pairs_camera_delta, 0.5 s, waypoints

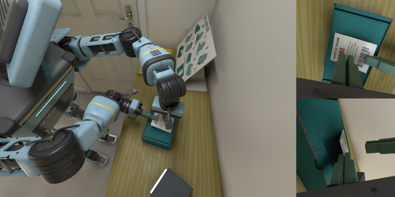R 25 91 619, 91 41 8, 27 -44 -86, 0. L 79 86 571, 5 55 83, -95 -23 21, 3. Base. Camera 668, -5 -55 -83

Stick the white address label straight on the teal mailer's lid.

R: position x=-3 y=+7 z=+14 grip=+1 | L: position x=+3 y=+28 z=+44 rotation rx=-0.2 ry=+0.4 rz=-0.2 grip=+3 | base forward=+0 left=+0 turn_left=+0.0
